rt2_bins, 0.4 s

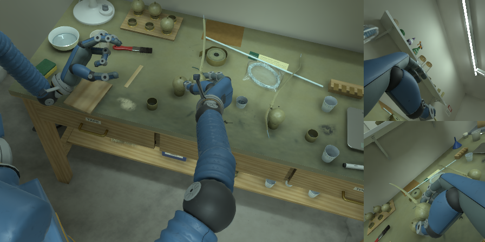R 777 440 195, -5 85 -53, 99 -4 -15, 59, tips 26 30 198, 41 115 200, 11 116 200, -18 68 90. L 522 646 248, 76 -62 20, -42 -71 -57, 97, tips 27 -14 198, 42 -137 200, 11 -137 199, -18 -65 105. Camera 180 -322 1246, 34 48 -80, 86 -50 7

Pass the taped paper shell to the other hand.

0 121 130 133 130 142 130 181 128 128 128 128 128 128 128 128 128 128 128 128 134 126 130 135 122 122 84 128 138 128 128 123 128 128 123 129 128 128 132
